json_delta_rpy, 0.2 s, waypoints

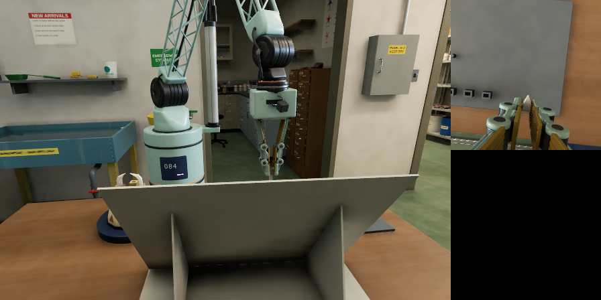R 563 337 116, -2 2 -100, -6 -100 -2, 13. Camera 1265 103 399, -95 12 -29, 13 99 -2

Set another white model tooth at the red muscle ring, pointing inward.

{"arm": {"position": {"x": 1.8, "y": -62.6, "z": 10.0}, "rotation": {"roll": -1.3, "pitch": 0.7, "yaw": 1.0}, "grip": 0.00}}
